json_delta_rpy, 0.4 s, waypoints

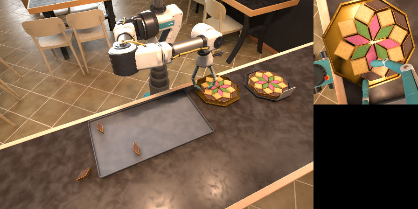R 428 72 35, 14 16 -98, 72 -69 -1, 117, tips 0 -138 177, 17 10 199, -32 19 201. Base. Camera 950 -452 721, -59 26 -77, 44 90 -4

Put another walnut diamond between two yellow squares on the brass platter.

{"arm": {"position": {"x": 0.0, "y": 0.0, "z": 20.0}, "rotation": {"roll": 0.1, "pitch": 0.0, "yaw": 0.0}, "grip": 0.69, "thumb": {"thumb_x": 0.0, "thumb_y": 0.8, "thumb_z": 0.4}, "index": {"index_x": 0.2, "index_y": 0.0, "index_z": 0.1}, "middle": {"middle_x": -3.8, "middle_y": 2.2, "middle_z": -1.0}}, "base": {"forward": -0.1, "left": 0.2, "turn_left": 0.0}}
